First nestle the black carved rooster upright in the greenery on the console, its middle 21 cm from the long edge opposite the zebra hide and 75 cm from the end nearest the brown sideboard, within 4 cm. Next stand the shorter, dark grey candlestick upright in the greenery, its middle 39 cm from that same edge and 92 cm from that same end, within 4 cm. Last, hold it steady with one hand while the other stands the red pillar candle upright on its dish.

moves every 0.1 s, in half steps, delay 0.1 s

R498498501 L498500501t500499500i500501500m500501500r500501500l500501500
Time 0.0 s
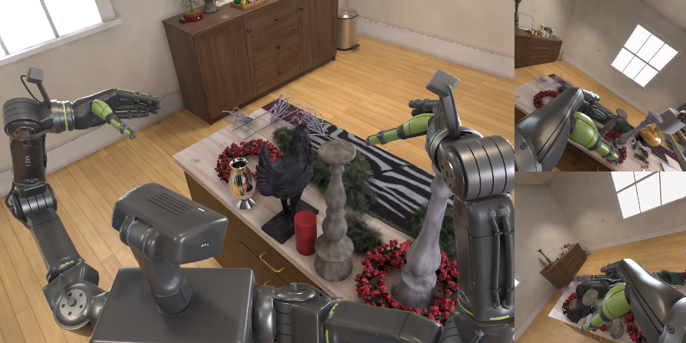C540 R551597392445548568576495565096t515488623i521606624m504606625r487607622l472604602e565647318 L433606429590537478476502403096t515512623i521394624m504394625r487393622l472396602e349657427

L502514503t500496501i500505501m500505500r500505500l500503502
L510536507501502502500i500506501
L517560513500506503500t500495501m500505500r500505500
L525582517500508503500t500494501i500503500m500499500r500503500l500503501
L528596519501508504500t500489502i500504501m500501500
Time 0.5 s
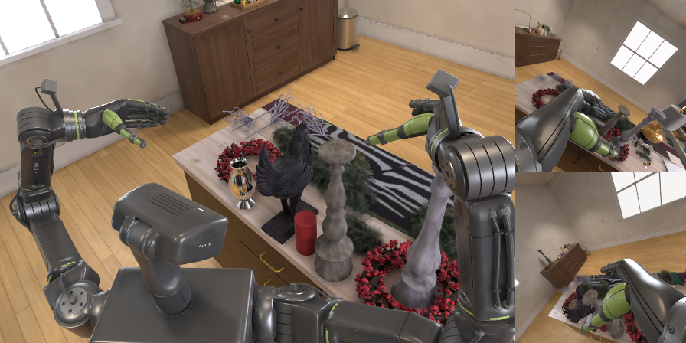C540 R551597392445548568576495565096t515488623i521606624m504606625r487607622l472604602e565647319 L436616431589538476473502404092t515507624i521401625m504399625r488399622l472399604e348662428

L530600521501506504500t499500500i500499500m500502500
L531600519501506504500t500503500i500499500
L531602519501508504500t500505499
L530600518501508504500
L530600518501506504500
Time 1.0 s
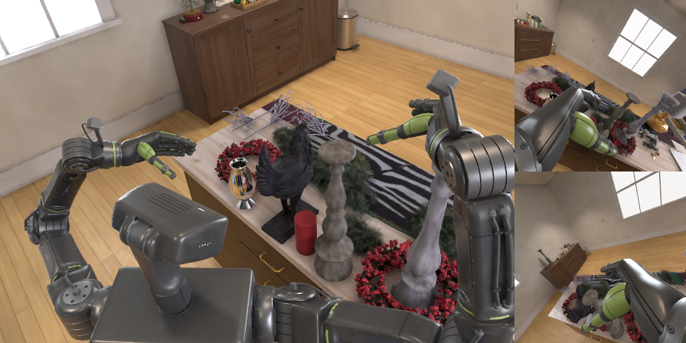C540 R551597392445548568576495565096t515488623i521606624m504606625r487607622l472604602e565647319 L445643435586541470466502406089t515506625i521401626m504401625r488400622l472401604e346681429

L531600519501504504500
L531600519501504504500
L530602518502502506500
L530602518502498506500
L528600519500496507500
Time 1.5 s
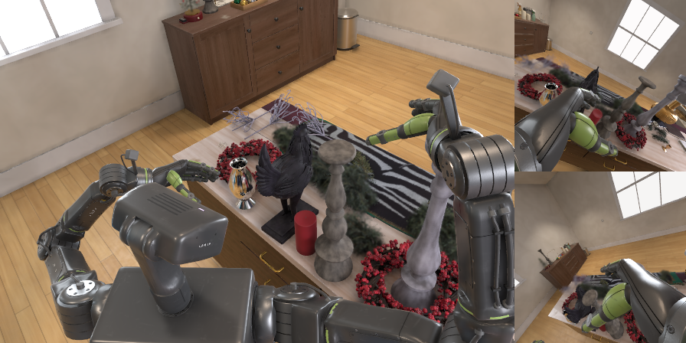C540 R551597392445548568576495565096t515488623i521606624m504606625r487607622l472604602e565647319 L454671440583546468463501407090t515506624i521401626m504401625r488400622l472401604e347699426

L527600517500494507500
L527600517502492506500
L529600516502490506500
L529600516502488506500
L527600517502484506500
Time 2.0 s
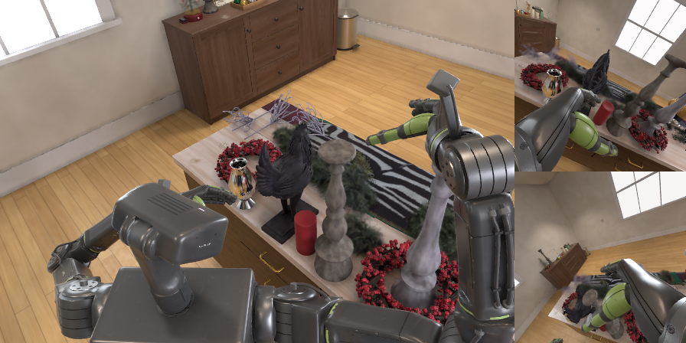C540 R551597392445548568576495565096t515488623i521606624m504606625r487607622l472604602e565647319 L462699444582551473469500405090t515506624i521401625m504401625r488400622l472401604e349713422

L527600517500484507500
L530598518500484507500
L534592520502486506500
R496498501 L539582523504488505500
L544568527501492504500
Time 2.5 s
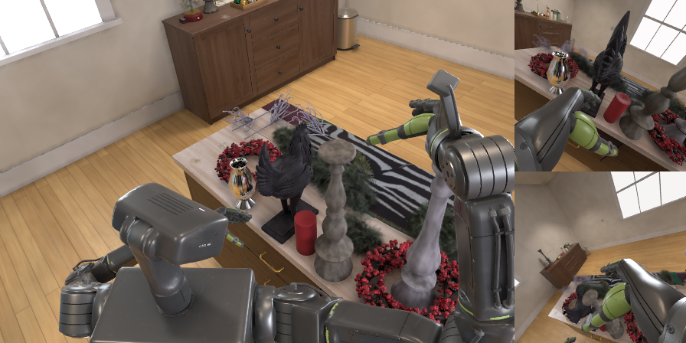C540 R551597392445548568576495565096t515488623i521606624m504606625r487607622l472604602e565647319 L470723449582555484481500402090t515506624i521401625m504401625r488400622l472401604e357728416

L551556530500496503500
L555546532
L555538532
L550530528
L539522523
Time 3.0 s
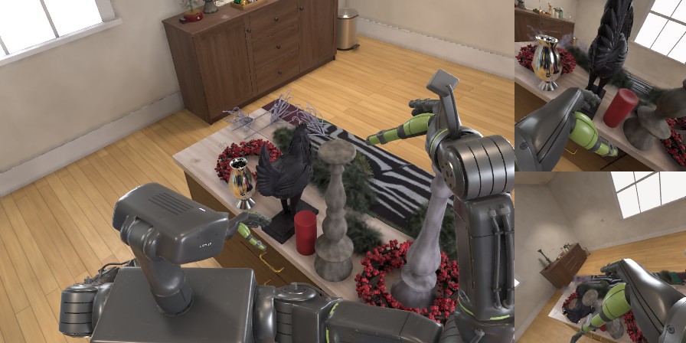C540 R551597392445548568576495565096t515488623i521606624m504606625r487607622l472604602e565647318 L486739458581557487484500401090t515506624i521401625m504401625r488400622l472401604e372736417

L522514514
L506504505
hold
L497498500500500500500
hold
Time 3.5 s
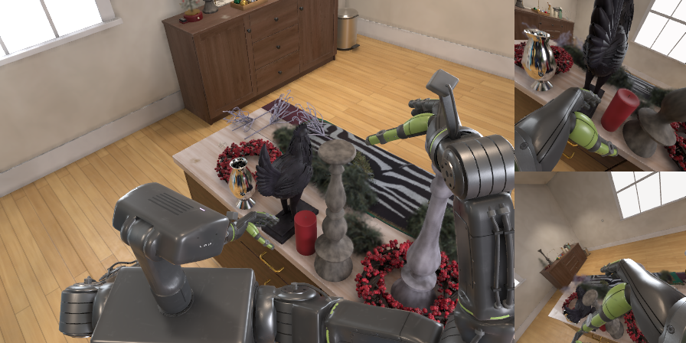C540 R551597392445548568576495565096t515488623i521606624m504606625r487607622l472604602e565647318 L491742460581557487484500401090t515506624i521401625m504401625r488400622l472401604e377736418

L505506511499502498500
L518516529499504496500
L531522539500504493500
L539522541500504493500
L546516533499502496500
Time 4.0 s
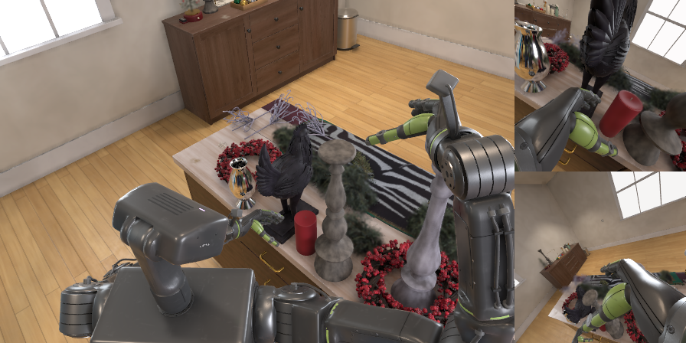C540 R551597392445548568576495565096t515488623i521606624m504606625r487607622l472604602e565647318 L496746466583554484481500402090t515506624i521401625m504401625r488400622l472401604e381735420

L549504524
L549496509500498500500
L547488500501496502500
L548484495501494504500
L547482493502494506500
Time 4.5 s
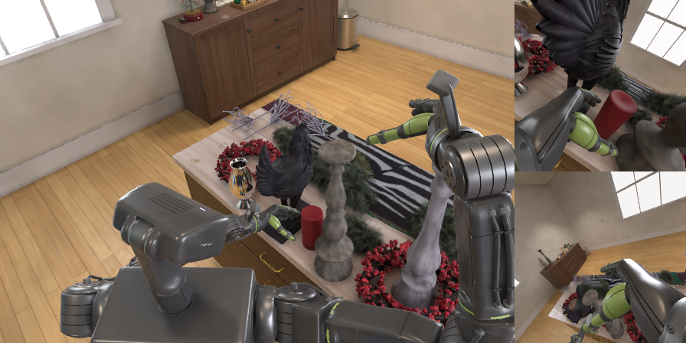C540 R551597392445548568576495565096t515488623i521606624m504606625r487607622l472604602e565647318 L509746470583554485482500402090t515506624i521401625m504401625r488400622l472401604e394734423

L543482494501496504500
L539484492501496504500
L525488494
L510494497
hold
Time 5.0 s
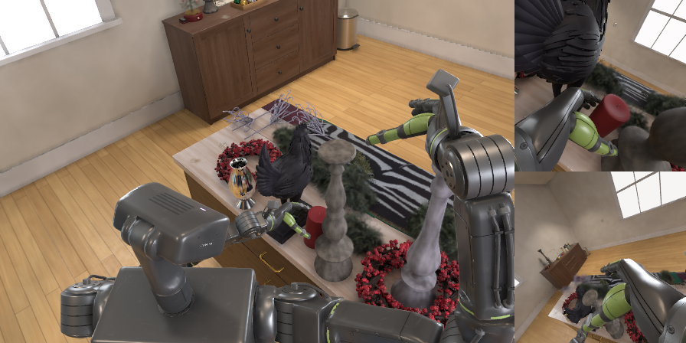C540 R551597392445548568576495565096t515488623i521606624m504606625r487607622l472604602e565647318 L519743469581557488486500401090t515506624i521400625m504401625r488400622l472401604e406732423

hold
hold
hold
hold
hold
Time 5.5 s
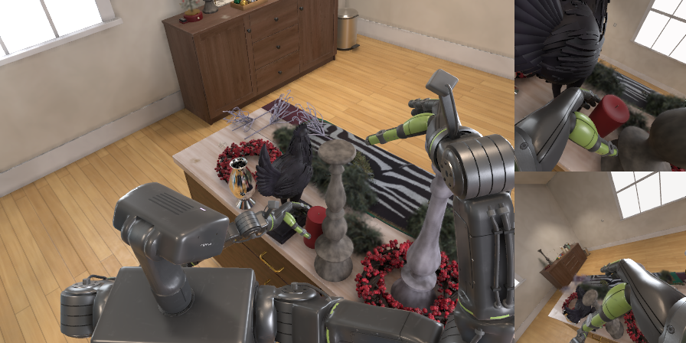C540 R551597392445548568576495565096t515488623i521606624m504606625r487607622l472604602e565647318 L519743469581557488486500401090t515506624i521400625m504401625r488400622l472401604e406732423

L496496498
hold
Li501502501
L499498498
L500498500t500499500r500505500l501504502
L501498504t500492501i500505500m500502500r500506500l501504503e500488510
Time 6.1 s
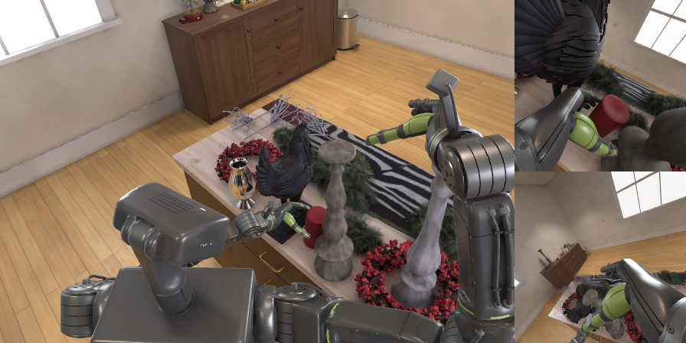C540 R551597392445548568576495565096t515488623i521606624m504606625r487607622l472604602e565647318 L519742469581557488486500401090t515506624i521400626m504401625r488400622l472401604e406732423

L503498510e500480517
L505498516i499504500m500502500e505478516
L507498517t500496500i500503500m500503500r500503500l500502501e511478515
L514496512t500504499i500499500m500501500r500497500l499496499e515478514
L517498510e518480512
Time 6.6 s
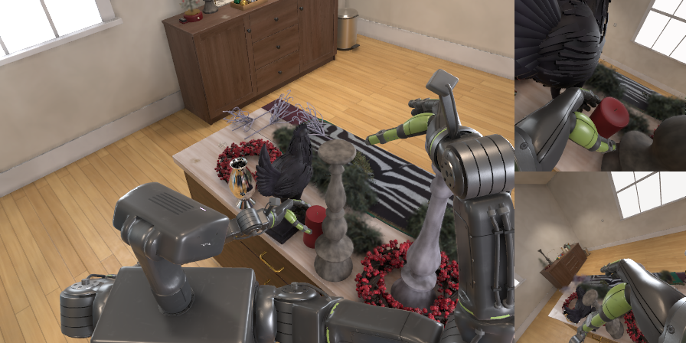C540 R551597392445548568576495565096t515488623i521606624m504606625r487607622l472604602e565647318 L520742472581557488486500401079t515498625i521405626m504403625r488406622l473407608e406728427

L519496509e520480510
L516496505e519480509
L514496502e516482508
L508496501e510486507
Li500501500e505492504
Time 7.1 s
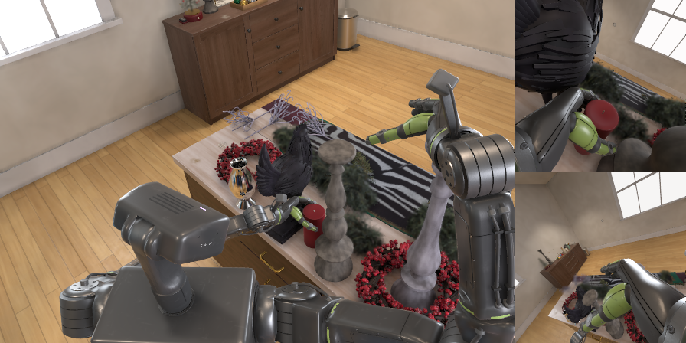C540 R551597392445548568576495565096t515488623i521606624m504606625r487607622l472604602e565647318 L525742474581557488486500401084t515502624i521403625m504403625r488403622l472404607e411722429

hold
hold
Li500501500
Rt500505501i500495501m500495500r500495500l500497502 Lt500495500r500505500l500505502
hold
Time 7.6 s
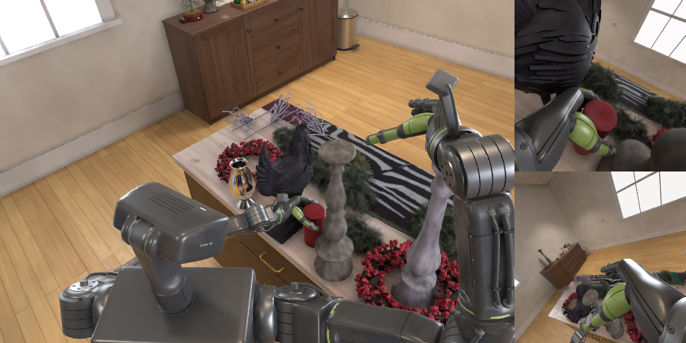C540 R551597392445548568576495565096t515488623i521606624m504606625r487607622l472604602e565647318 L526742475581557488486500401084t515502624i521403625m504403625r488403622l472404607e411721430

Rm500495500r500495500l500497502 Lt500495500r500505500l500505502
Rt500506501i500497500m500499500 Lt500495500r500499500l500505501
Rt500501500i500499500m500499500 Lt500495500l500504500
Lt500495500l500504500
Rt500498500i500501500 Lt500496500l500504500
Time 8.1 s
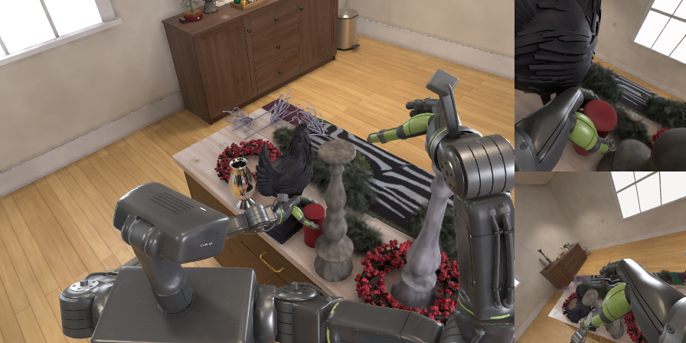C540 R551597392445548568576495565089t515495625i521599625m504601625r488601622l472601604e565647318 L526742475581557488486500401076t515495624i521404625m504403625r487404621l473413610e411721430

Ri500501500 L499498498t500496500l500505500
Lt500496500l500501500
Lt500496500l500499500
Lt500496500
hold
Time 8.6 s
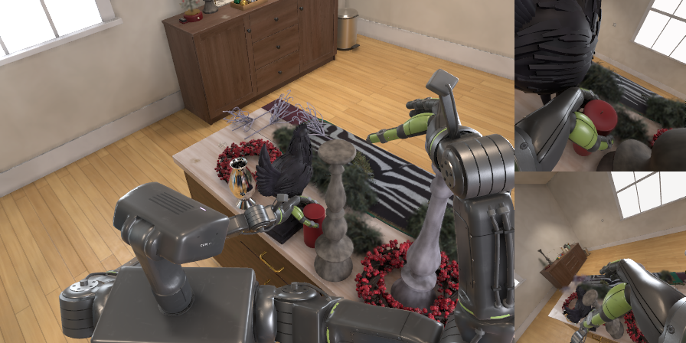C540 R551597392445548568576495565092t515493625i521600625m504601625r488601622l472601604e565647318 L526742475581557488486500401070t516489624i521404625m504403625r487404621l472415609e411721430

Lt499497500
Lt500501500i500502500r500501500l500495500
Lt500486498i500510501m500505500r500503500l500493499
Lt502472494i500517501m500509500r500505501
Lt503464491i499520501m500512500r500506501
Lr500506501l500501500
